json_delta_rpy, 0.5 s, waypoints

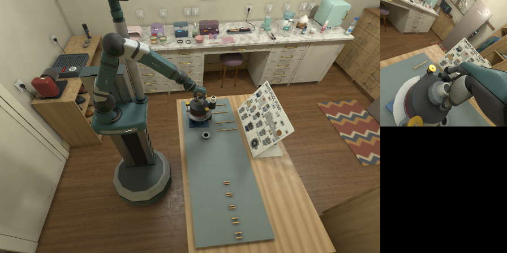R -21 541 1088, 0 0 -100, -12 99 0, 21, tips -6 21 124, 36 69 125, 6 44 70. Base. Camera 852 393 1921, -62 6 -78, 11 99 0

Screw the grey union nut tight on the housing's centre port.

{"arm": {"position": {"x": -0.3, "y": 0.7, "z": 0.0}, "rotation": {"roll": 0.0, "pitch": 0.1, "yaw": 0.1}, "grip": 0.12, "thumb": {"thumb_x": 18.5, "thumb_y": 9.4, "thumb_z": -0.7}, "index": {"index_x": -12.5, "index_y": -8.0, "index_z": -2.7}, "middle": {"middle_x": 0.0, "middle_y": 0.0, "middle_z": -0.7}}, "base": {"forward": 0.2, "left": 0.0, "turn_left": 0.0}}
